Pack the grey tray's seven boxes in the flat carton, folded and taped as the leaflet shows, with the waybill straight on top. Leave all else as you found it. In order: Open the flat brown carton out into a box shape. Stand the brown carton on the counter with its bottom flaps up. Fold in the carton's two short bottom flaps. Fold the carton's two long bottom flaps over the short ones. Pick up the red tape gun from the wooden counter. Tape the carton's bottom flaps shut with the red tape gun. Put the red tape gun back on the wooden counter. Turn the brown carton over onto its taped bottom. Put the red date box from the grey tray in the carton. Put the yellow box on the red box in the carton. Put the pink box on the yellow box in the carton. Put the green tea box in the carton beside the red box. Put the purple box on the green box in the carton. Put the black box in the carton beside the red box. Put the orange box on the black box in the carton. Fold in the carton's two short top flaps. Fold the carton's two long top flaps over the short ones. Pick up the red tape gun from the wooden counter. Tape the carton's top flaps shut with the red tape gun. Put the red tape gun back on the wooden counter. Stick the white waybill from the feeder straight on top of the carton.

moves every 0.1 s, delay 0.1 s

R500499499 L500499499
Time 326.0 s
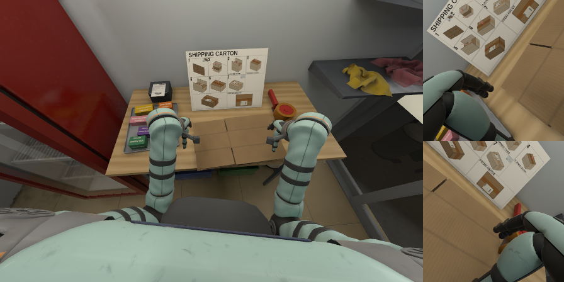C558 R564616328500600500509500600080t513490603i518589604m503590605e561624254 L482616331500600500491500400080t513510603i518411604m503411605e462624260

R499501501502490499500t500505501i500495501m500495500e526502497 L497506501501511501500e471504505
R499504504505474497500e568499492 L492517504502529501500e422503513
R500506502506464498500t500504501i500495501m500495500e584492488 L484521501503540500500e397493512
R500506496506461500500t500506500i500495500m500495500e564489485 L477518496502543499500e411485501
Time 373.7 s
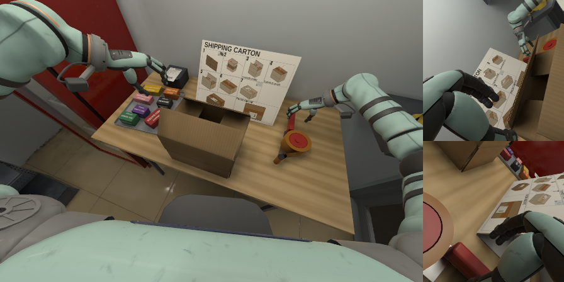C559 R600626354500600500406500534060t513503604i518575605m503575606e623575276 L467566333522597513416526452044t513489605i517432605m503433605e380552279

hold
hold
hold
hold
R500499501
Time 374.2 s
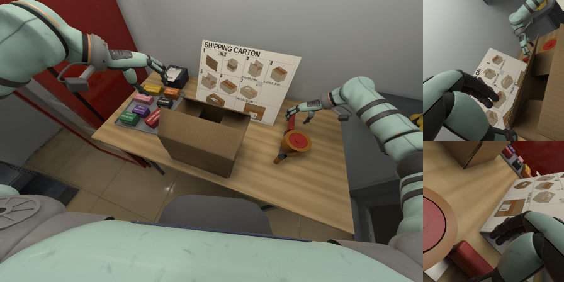C559 R601627354500600500406500534060t513503604i518575605m503575606e623576276 L467566333522597513416526452044t513489605i517432605m503433605e380552279

R500499502
hold
R499499500
hold
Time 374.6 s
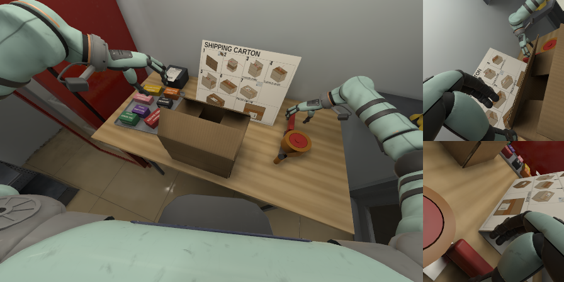C559 R601627355500600500406500534060t513503604i518575605m503575606e623576277 L467566333522597513416526452044t513489605i517432605m503433605e380552279

hold
R500515498
R500531499
R500531499
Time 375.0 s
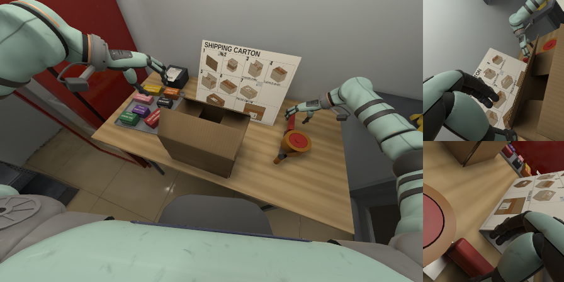C559 R600630355500600500406500534060t513503604i518575605m503575606e622578277 L467566333522597513416526452044t513489605i517432605m503433605e380552279

R500524499
R500518499500500500500
R499513498
R500506498
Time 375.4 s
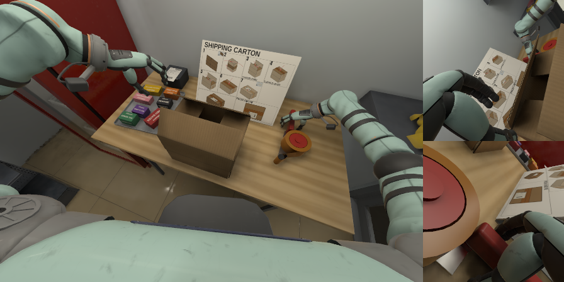C559 R600642355500600500406500534060t513503604i518575605m503575606e617583279 L467566333522597513416526452044t513489605i517432605m503433605e380552279

Rm500501500
hold
Ri500501500
Rt501500500
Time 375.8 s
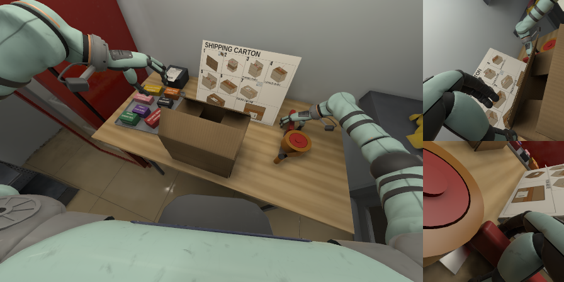C559 R601643355500600501406499534059t512503604i518575605m503575605e617584280 L467566333523597513416526452044t513489605i517432605m503433605e380553279

R500499499m500501501
R500496499
Ri499500500m500501501
hold
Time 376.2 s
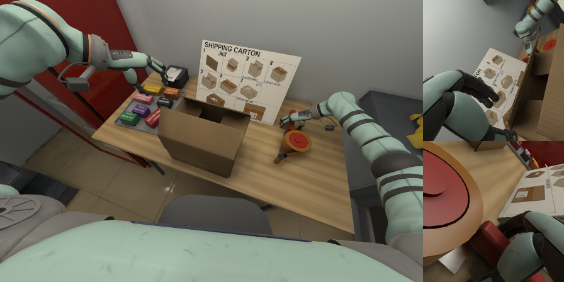C559 R600643355500600500406500534060t513503604i518576605m503576605e617584279 L467566333522597513416526452044t513489605i517432605m503433605e380552279

R500497498
hold
Ri501500500
Rm500499499
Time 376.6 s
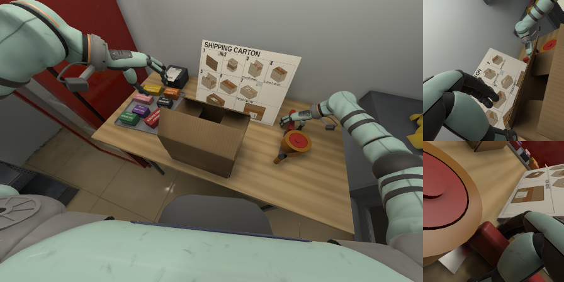C559 R601642355500600500406500534060t513503604i517576605m503576606e617583279 L467566333522597513416526452044t513489605i517432605m503433605e380552279

Rt500515500i500487500m500488499
Rt499525500i501486501m500487501
Rt501531497i501480498m500482496
Rt504535489i501481496m500482494
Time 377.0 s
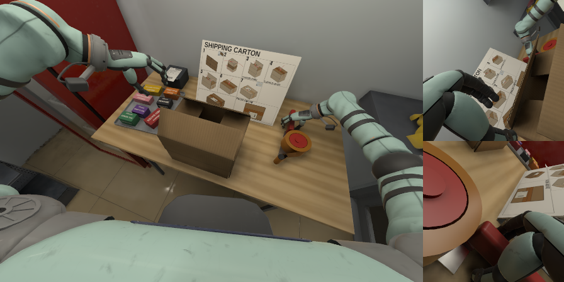C559 R600642355500600500406500534034t512518605i518565606m503566606e617583279 L467566333522597513416526452044t513489605i517432605m503433605e380552279

Rt506534483i499481495m501482493
Rt506532480i499482494m501484492
Rt506527475i498483492m501485490
Rt506524473i498483492m500486489
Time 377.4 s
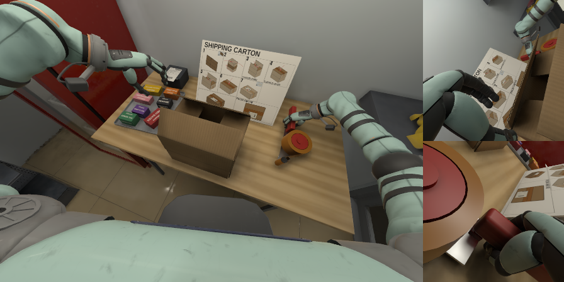C559 R600642355500600500406500534000t516547595i519551603m504545597e617583279 L467566333522597513416526452044t513489605i517432605m503433605e380552279

Rt505521478m501487488
Rt505517483m500489487
Rt505516487m500490487
Rm499491487
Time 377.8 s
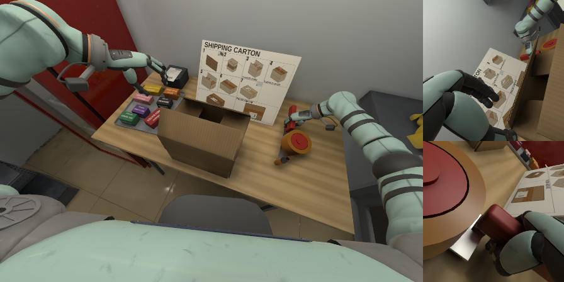C559 R601643355500600500406500534000t517552590i516553603m504534586e617583279 L467566333522597513416526452044t513489605i517432605m503433605e380552279

Rm499492486
Ri501482492m499493486
Rm500493487
hold
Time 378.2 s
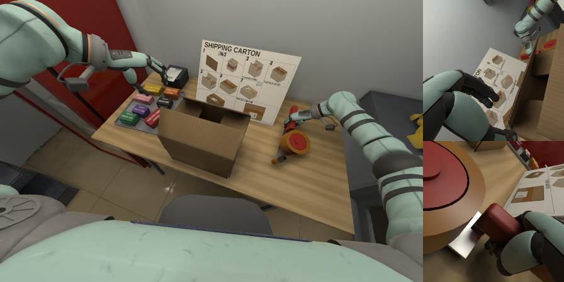C559 R601642355500600500406500534000t518552591i519553603m504531578e617583279 L467566333522597513416526452044t513489605i517432605m503433605e380552279

R499497498t507515486m501496490
Rt509515487m502495487
Rt509514487m503495487
R500498499t508514487m503496487
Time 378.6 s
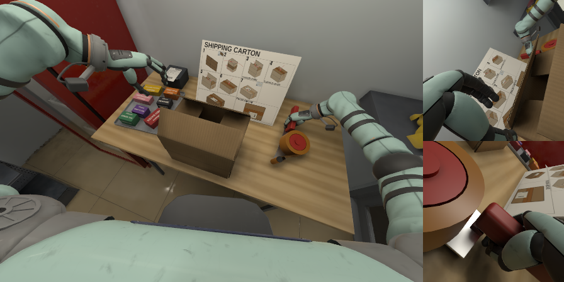C559 R600642355500600500406500534000t522554589i524553603m505530573e617583278 L467566333522597513416526452044t513489605i517432605m503433605e379552279

R500494499t508514486m502496487
R500476499t508514486m500496486
R500458499e514479497
R499449498
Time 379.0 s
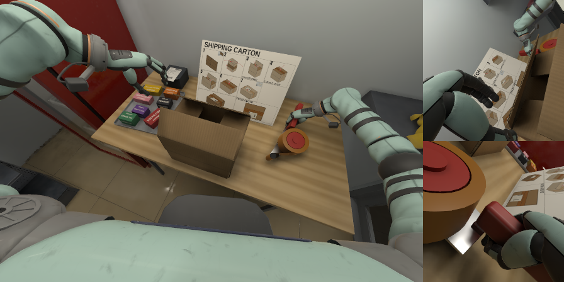C559 R601638355500600501406500534000t524554588i524553603m506528571e619582278 L467566333522597513416526452044t513489605i517432605m503433605e379552279

R498447497t506513487m498500498
R493444496499501501500i493482492m497501498
R488443494499503502500t506514486m496501497
R481445489500504503500t507514486m496500494
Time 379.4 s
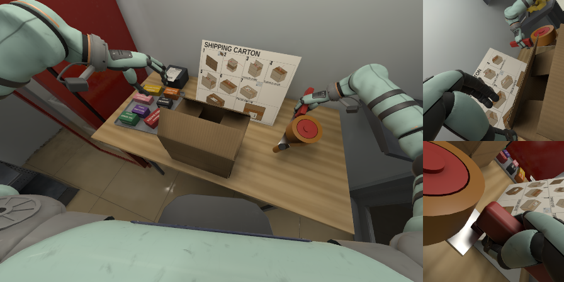C559 R599613354501600502406500535000t524554587i523553603m504529572e626571275 L467566333522597513416526452044t513489605i517432605m503433605e379552279

R474447485500506504500m498499491
R468448483500507505500t508514485m500497488
R465449481500508505500
R464449481500508506500
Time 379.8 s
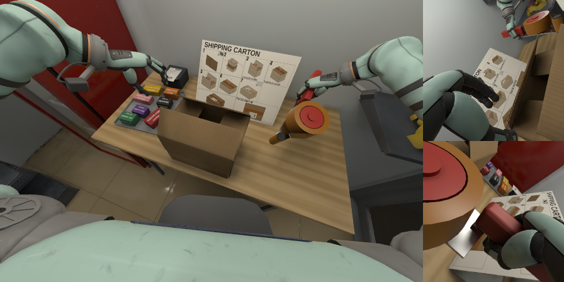C559 R589594349497600504410496543000t524554587i522554603m503530571e631561270 L467566333522597513416526452044t513489605i517432605m503433605e379552279

R464449481501508506500t507514485m502498498
R464450480501509506500m503498497
R467453481500508505500m504497496
R479470488499504504500t508514485m503497493
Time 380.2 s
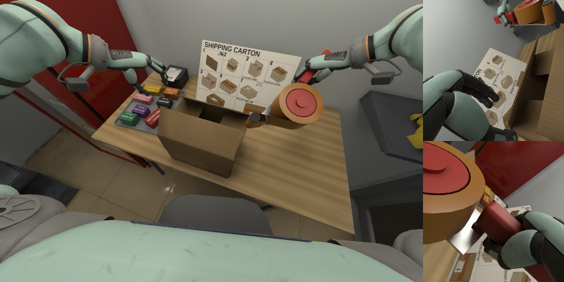C559 R571571340491599509417488555000t524554587i522554603m506529572e634551267 L467566333522597513416526452044t513489605i517432605m503433605e380552279

Rm501497491
R499497499t509514485m498497489
hold
hold
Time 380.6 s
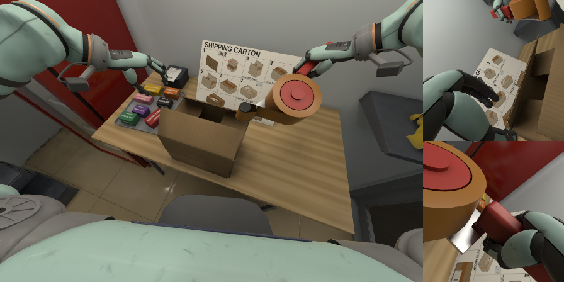C559 R568566338490599509419486557000t525554587i522554603m506528571e634548267 L467566333522597513416526452044t513489605i517432605m503433605e380552279

hold
Rt507514485m499500498
R499498498i496482492m499500497
Rm499500496
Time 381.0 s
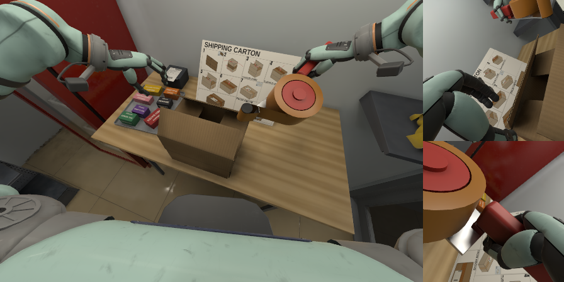C559 R568566338489599509419486557000t525554587i522554603m505528571e634548267 L467566333522597513416526452044t513489605i517432605m503433605e380552279

Rm499499493
Ri494483493m500498490
R500497498m501497489
B500502499
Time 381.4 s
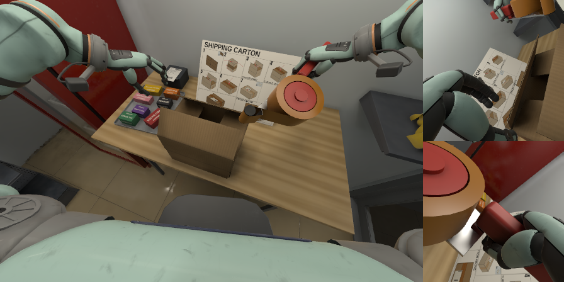C559 R568566338489599509419486557000t526554586i522553603m504529571e634548267 L467566333522597513416526452044t513489605i517432605m503433605e380552279

R500497498498501501500 B498509496
Rt502513487m500499499 B495519492
Rt501513486i499491496m499500499 B492528488
Rm498500498 B490537485
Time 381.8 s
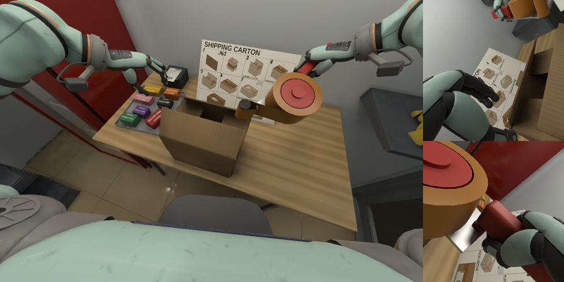C559 R567567338488599508419486557000t529556585i518546600m505528571e633547268 L467566333522597513416525452044t513489605i517432605m503433605e378552278

Rt500513486m498499495 B488545481
Ri499491497m498499493 B487552478
Rt499513486m499499491 B486558476
R499498500 B484561474
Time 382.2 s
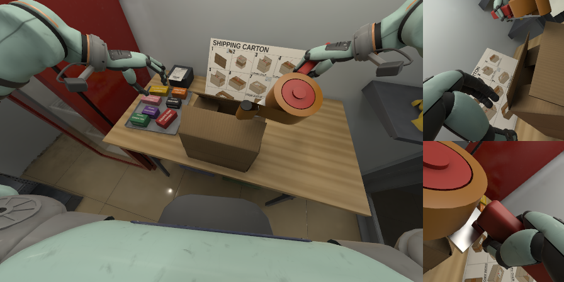C559 R567566338489599508419486557000t528556585i519546600m504529571e636547269 L467566333522597513416526452044t513489605i517432605m503433605e382552278

B484564473
Rt499513486m502498498 B484565473
Rm503498497 B484564473
Rm503497496 B484562474
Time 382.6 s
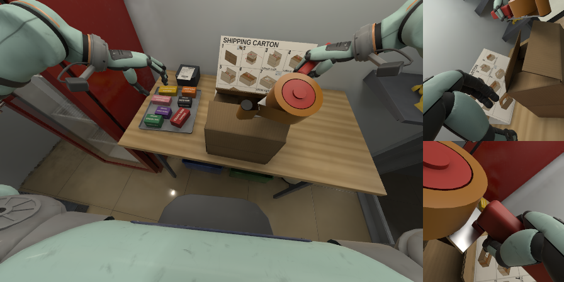C559 R568566338489599508419486557000t528556585i519547601m505529571e637548270 L467566333522597513416526452044t513489605i517432605m503433605e383552279

Rt498513486m503497493 B485558476
Rm501497491 B486553478
Rm499498490 B488546481
B490539484
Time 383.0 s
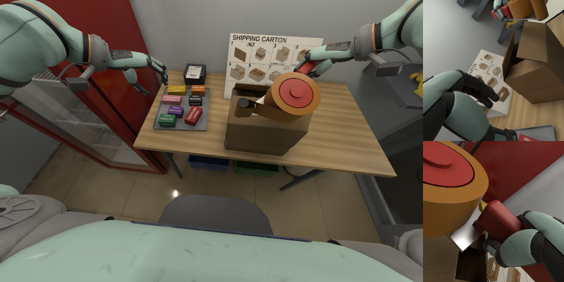C559 R568566338489599508419487557000t527556585i518547601m507528570e638548269 L468566333523597513416526452044t513489605i517432605m503433605e383552279

B492530487
Rm499500499 B495521491
Rm498500499 B497511495
hold
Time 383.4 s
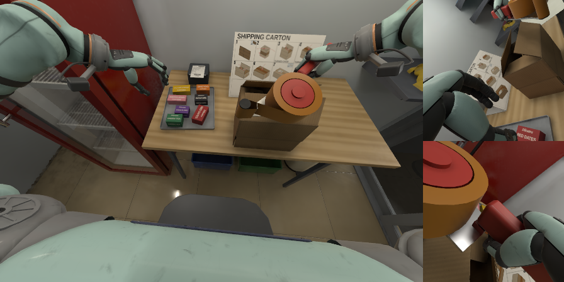C559 R568566338490599508419487557000t527556585i518547601m505529571e636548268 L468566333523597513416526452044t513489605i517432605m503433605e382552280

Rt498513486m498499496
Rm499499493
Rm500498491
hold
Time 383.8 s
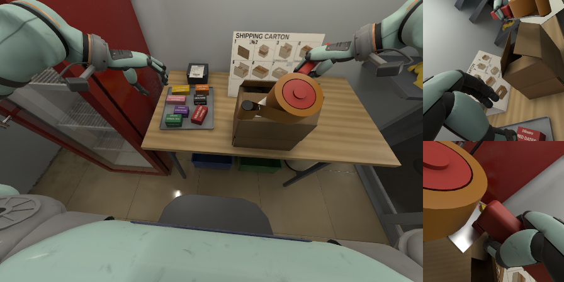C559 R568567338489599508419486557000t527556585i518547601m504529571e633548267 L467566333522597513416526452044t513489605i517432605m503433605e379552279

hold
hold
Rm501499498
Rm501498497
